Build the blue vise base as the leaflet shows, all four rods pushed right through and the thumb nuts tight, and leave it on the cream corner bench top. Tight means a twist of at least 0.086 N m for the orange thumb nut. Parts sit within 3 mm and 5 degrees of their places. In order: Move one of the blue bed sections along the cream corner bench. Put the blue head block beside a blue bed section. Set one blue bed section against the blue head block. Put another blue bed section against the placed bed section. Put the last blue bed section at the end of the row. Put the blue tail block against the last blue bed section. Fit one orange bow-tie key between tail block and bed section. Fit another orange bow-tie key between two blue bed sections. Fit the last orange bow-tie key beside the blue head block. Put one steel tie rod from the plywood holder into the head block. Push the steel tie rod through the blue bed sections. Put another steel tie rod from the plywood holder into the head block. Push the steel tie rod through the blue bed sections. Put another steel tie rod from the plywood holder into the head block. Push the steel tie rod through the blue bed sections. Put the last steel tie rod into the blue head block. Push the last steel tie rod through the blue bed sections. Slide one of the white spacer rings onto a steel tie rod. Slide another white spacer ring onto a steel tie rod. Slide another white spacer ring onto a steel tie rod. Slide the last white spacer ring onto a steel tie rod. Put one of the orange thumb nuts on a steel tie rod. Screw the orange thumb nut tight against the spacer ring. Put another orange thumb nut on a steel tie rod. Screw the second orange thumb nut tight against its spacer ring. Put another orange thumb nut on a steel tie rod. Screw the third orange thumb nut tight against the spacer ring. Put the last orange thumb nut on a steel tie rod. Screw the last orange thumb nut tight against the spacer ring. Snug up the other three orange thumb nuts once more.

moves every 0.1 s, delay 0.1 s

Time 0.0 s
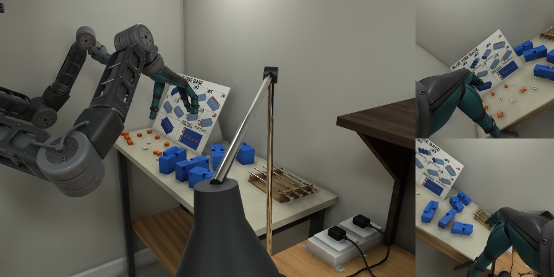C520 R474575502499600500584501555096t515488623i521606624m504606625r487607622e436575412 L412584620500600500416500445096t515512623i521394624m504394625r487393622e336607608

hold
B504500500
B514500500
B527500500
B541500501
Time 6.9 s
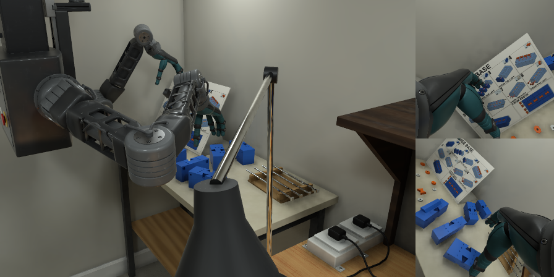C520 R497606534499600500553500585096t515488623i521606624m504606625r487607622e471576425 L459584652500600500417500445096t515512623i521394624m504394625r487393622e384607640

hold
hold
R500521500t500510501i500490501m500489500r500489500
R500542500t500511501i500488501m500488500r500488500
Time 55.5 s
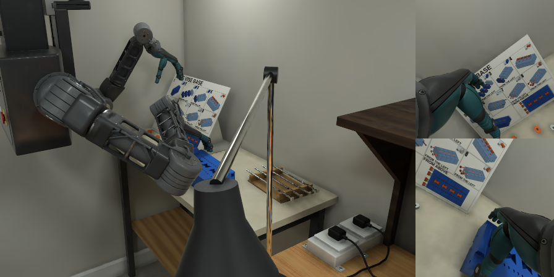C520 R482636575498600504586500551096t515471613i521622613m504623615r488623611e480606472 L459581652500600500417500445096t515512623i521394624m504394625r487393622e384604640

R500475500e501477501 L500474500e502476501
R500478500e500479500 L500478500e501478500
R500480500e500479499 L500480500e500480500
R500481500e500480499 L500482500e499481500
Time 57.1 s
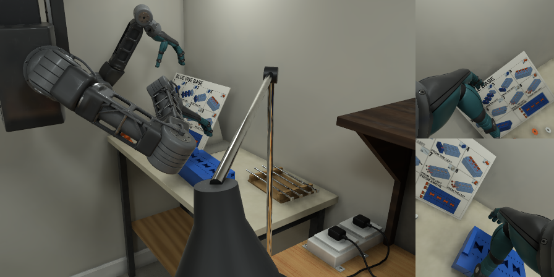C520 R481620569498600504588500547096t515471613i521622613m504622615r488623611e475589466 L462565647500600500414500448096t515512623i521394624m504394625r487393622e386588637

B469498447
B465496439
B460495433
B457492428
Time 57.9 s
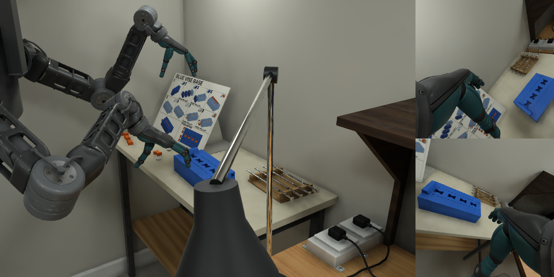C520 R462620505500600505599499511096t515471613i521622613m504622615r488623611e419589412 L473565585500600500401500484096t515512623i521394624m504394625r487393622e399588604

B455476418
B457474420
B461474423
B465473428
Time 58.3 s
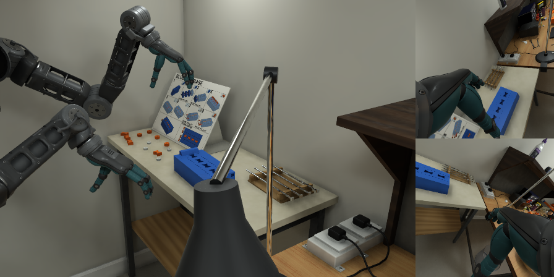C520 R440620464501600504599499487096t515471613i521622613m504622615r488623611e375589383 L470565538500600500400500508096t515512623i521394624m504394625r487393622e403588575

B470474434
B474475440
B479478447
B484481456
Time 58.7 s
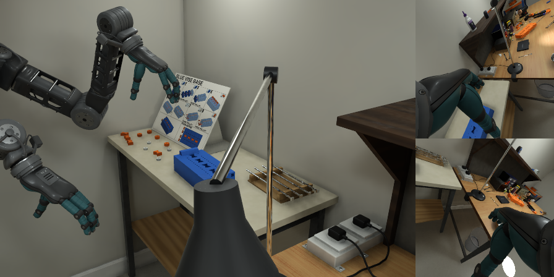C520 R414620428502600504594500466096t515471613i521622613m504622615r488623611e330589362 L459565494500600500404500530096t515512623i521394624m504394625r487393622e402588542

B488484465
B491488475
B495493484
hold
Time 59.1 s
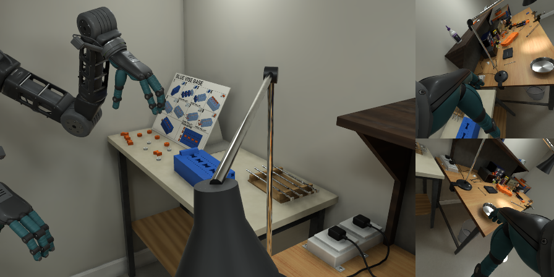C520 R402620413502600504590500457096t515471613i521622613m504622615r488623611e314589357 L453565474500600500408500539096t515512623i521394624m504394625r487393622e401588530

hold
hold
hold
hold
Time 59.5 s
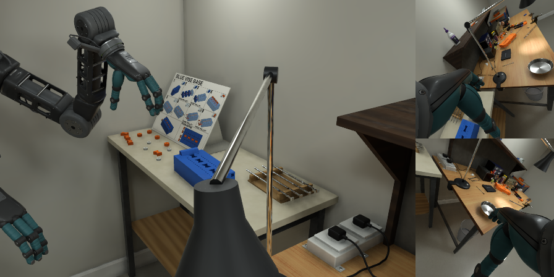C520 R402620413502600504590500456096t515471613i521622613m504622615r488623611e315589357 L453565474500600500408500539096t515512623i521394624m504394625r487393622e401588530

hold
hold
Ri500500501
Rt500501502i501498503m500499501r500497501
Rt503506505i502492507m501495504r499478506
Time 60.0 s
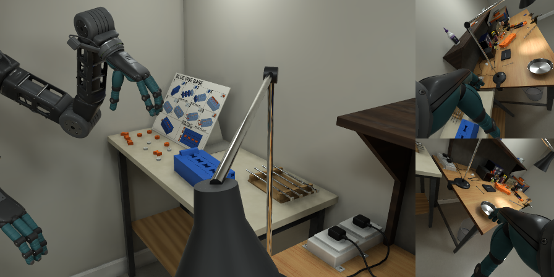C520 R402620413502600504590500456096t515471613i521622613m504622615r488623611e314589357 L453565474500600500408500539096t515512623i521394624m504394625r487393622e401588530

Rt500512508i502489509m501489508r500434493
Rt500513508i502487508m502486509r502425466
Rt501510505i501491505m501489506r503450450
Rt500505502
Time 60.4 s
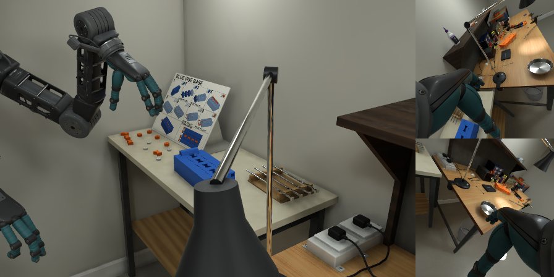C520 R402620413502600504590500456096t515483621i523611622m506612622r488557603e314589357 L453565474500600500408500539096t515512623i521394624m504394625r487393622e401588530

hold
hold
hold
Li499500500m500508500r500503501
Li497500500m500530494r500525500
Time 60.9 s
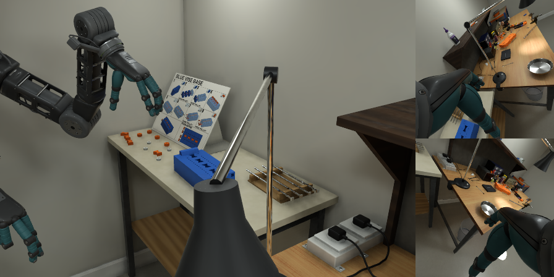C520 R402620413502600504590500456096t516488623i523605625m506606625r490541567e314589357 L453565474500600500408500539096t515512623i521394624m504394625r487393622e401588530

Li495500500m501552474r501555484
Li495500500m502549454r502557458
Lm502528459r502535447
Lr501509466
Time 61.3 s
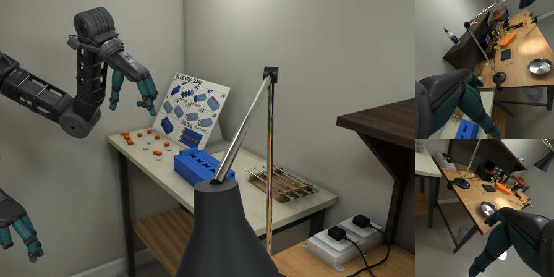C520 R402620413502600504590500456096t516488623i523605625m506606625r490540567e314589357 L453565474500600500408500539073t515512623i516395624m505453588r489456591e401588530

Lm500501493r501501486
Lr501501496
Lm500500499
hold
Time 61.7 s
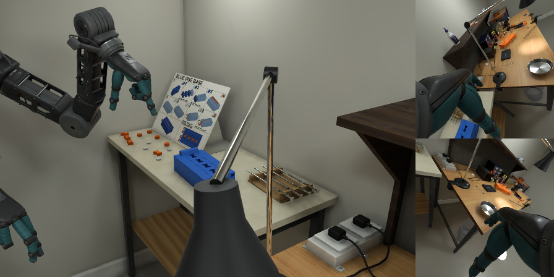C520 R402620413502600504590500456096t516488623i523605625m506606625r490540567e314589357 L453565474500600500408500539072t515512623i515395624m506456575r490460567e401588530

Rt499509501i500490500m500490500 L500503506500499500500t500491502i500510502
Rt499512501i500488500m500487500 L499512522500495500500t500488502
Rt500514501i500488500m500487500 L498522539500491500500t500487501i500515501
Rt500512500i500488500m500487500 L497529552500488500500t500490500i500512500
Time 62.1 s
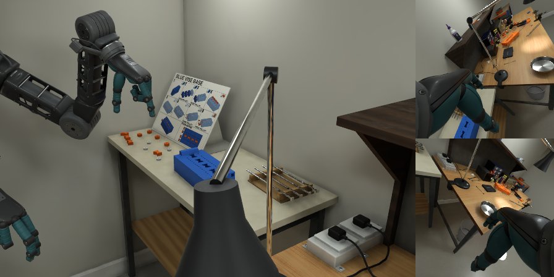C520 R402620413502600504590500456082t515498624i523593625m506595625r490540567e314589357 L453569480500600500406500534057t515502625i515404626m506456575r490460566e400590533

Rt500512500i500487500m500488500 L497533559500486500500t500491500i500511500
Rt500513500i500488500m500488500 L498534562500485500500t500490500i500511500
Rt500512500i500488500m500488500 L498534562501485500500t500491500i500512500
Rt500510500i500488500m500488500 L497534562501485501500t500492500i500512500
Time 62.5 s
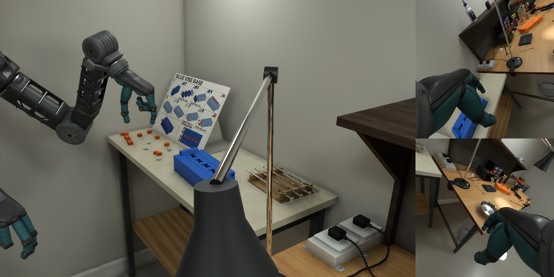C520 R402620413502600504590500456051t515514625i523578625m506580625r490540567e314589357 L452583505501600499401501515037t515490625i515420626m506456575r490460566e389601550

Rt500509500i500488500m500488500 L497535562500485501500t500492500i500506500
Rt500510500i500495500m500490500 L497535562500485500500t500491500i500504500
Rt500509500i500495500m500495500 L498534562501485500500t500500499i500505499
Rt500504500m500497500 L498534562501485500500t500491498i501514497m500500498r500499498
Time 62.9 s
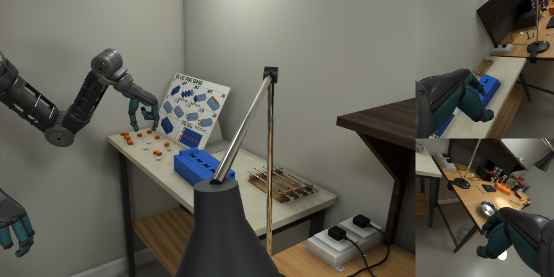C520 R401620413502600504590500456023t515527625i523566625m506565625r490540567e314589357 L451599535500600499401500490022t515480625i515430625m506456574r490460566e368610567

Ri500499500m500499500 L498534562501485500500t500497499i500503499m500500499r500500499
Rt500506498i500497499m500496499r500500498 L497534562500485500500t501488498i501507498m500500498r500500498
Rt500502500i500499500m500499500r500500499 L497534561500486500500t500500501i499493502m500500501r500500501
Rt501506498i500497499m500498499r500500499 L498535561501486500500
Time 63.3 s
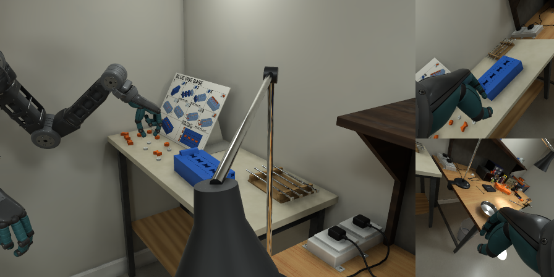C520 R402620413502600504590500456016t515532624i523562625m506562625r490541565e314589357 L450614561500600499405499468010t516472623i516437624m506456573r490460565e353614572

Rt500499501i500501501m500501501r500500501 L498535562501485500500
L498534562501485499500i500498500
L497534562501485499500
Rt500499500 L498534562500485500500
